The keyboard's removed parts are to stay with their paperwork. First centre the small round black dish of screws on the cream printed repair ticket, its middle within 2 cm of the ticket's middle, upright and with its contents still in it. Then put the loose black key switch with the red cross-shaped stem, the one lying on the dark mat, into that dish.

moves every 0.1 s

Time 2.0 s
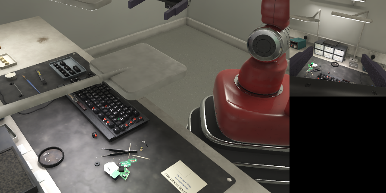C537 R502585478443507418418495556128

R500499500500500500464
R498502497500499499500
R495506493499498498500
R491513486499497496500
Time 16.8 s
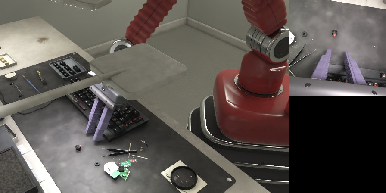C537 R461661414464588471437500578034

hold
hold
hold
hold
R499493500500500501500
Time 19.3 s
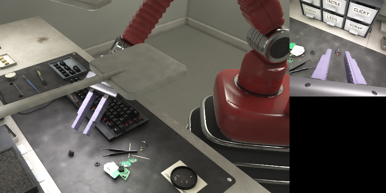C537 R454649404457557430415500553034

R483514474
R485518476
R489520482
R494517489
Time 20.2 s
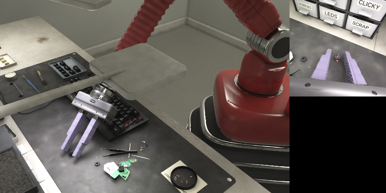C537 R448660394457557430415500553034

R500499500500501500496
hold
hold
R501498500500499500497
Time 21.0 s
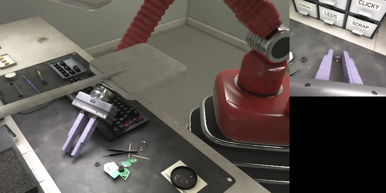C537 R448660394457557430415500553025

hold
R500499500500500500497
hold
R500499500500500500497
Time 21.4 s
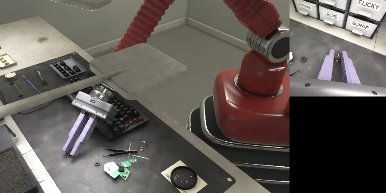C537 R448660394457557430415500553019

hold
R501499500500500500497
hold
hold
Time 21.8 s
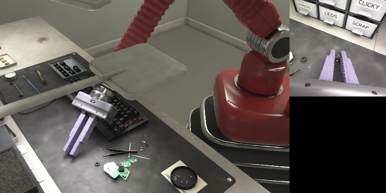C537 R448660394457557430415500553015

hold
R501493500
R502486500
R504477499
R508471498
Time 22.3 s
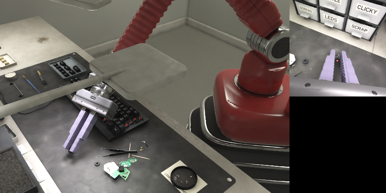C537 R448656395457557430415500553015

R521468495501498500500
R534470492501496500500
R544480490501495500500
R550492490501495499500
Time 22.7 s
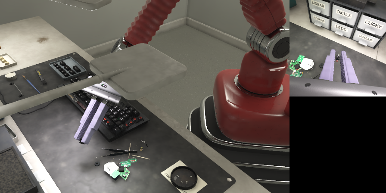C537 R461644392459558429413499549015

R553498489502494499500
R553499488502494499500
R553499488501493499500
R553500488501493499500
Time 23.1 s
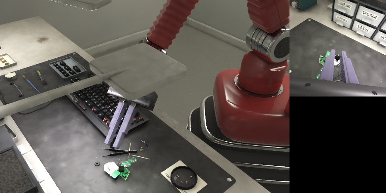C537 R480644387465560428410499543015

R553501489501494499500
R552503489501495499500
R547505490501495499500
R541506491501496499500
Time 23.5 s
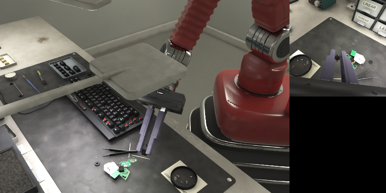C537 R503645382471561426407499536015

R530505494
R520504496
R510502498
hold
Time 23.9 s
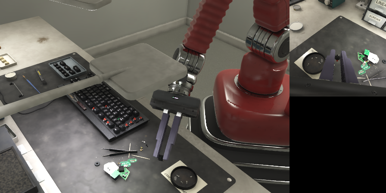C537 R513647380473562426406500534015

hold
hold
R507501498
R516503495
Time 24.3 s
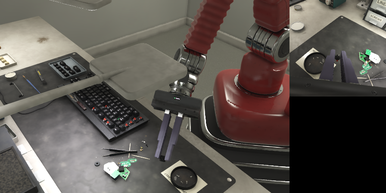C537 R513648380473562426406500534015

R527506492500499500500
R532508491
R530513492
R523517494
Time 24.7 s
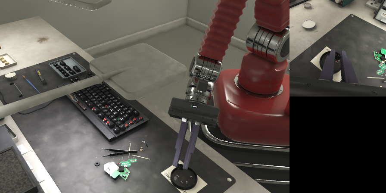C537 R526653376474562426406500533015

R513517497
R506514499
R502508500
R501503500500500500509
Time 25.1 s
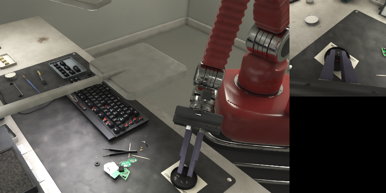C537 R529658376474562426406500533015

hold
hold
hold
hold
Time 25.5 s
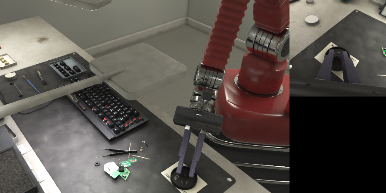C537 R529658376474562426406500533024

hold
hold
hold
R500493500
R500485500
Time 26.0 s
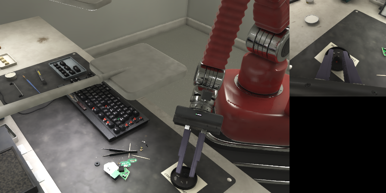C537 R529658376474562426406500533024

R500473500
R500465500500500500540
R500459499500500500540
R500459499500500500540
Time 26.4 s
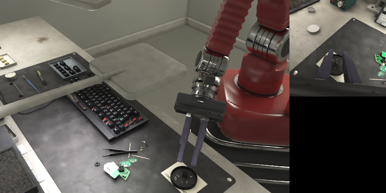C537 R529644376474561426406500533024

R500467500500500500540
R500478500500499500540
R499488500500499500540
R500495500500500500534
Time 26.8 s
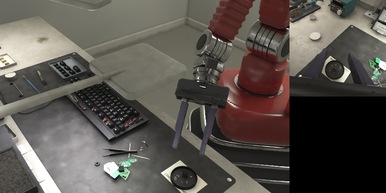C537 R529634376474562426405500533060

R500499500
hold
hold
hold
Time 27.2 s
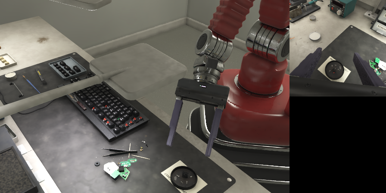C537 R529634376474562426406500533085

hold
hold
hold
hold
